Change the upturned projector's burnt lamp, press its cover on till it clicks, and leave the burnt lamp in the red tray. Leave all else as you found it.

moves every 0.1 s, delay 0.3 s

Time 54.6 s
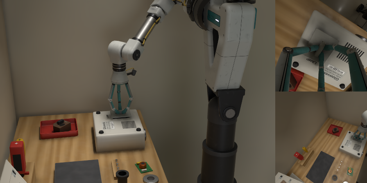C522 R481694679501600503515503401013t500486699i511507699m490507699e542562711

hold
hold
hold
hold
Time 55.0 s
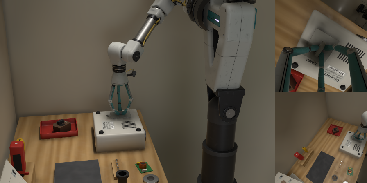C522 R481695679501600503514503401013t500486699i511507699m490507699e542563711

R502503499
R502507499
R502511499
R502513499t500501501i501500501m498500502
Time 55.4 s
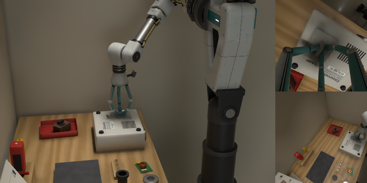C522 R481696679501600503515503401013t500486699i511507699m490507699e542564711

R502514499i502500502m496500503
R501512499t500502501i503500503m494499504
R501507499t500503501i504500503m493499504
R502502500i505500504m491500505
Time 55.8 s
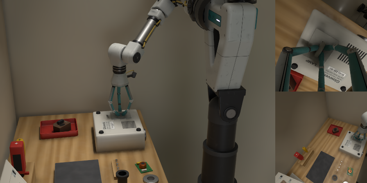C522 R481696679501600503515503401013t500486699i511507698m490507698e542565711

R502498500t500505500m489500505
R502496500
R501496499t500502497i501500498m498500498
Rt500503495i501499496m497499496
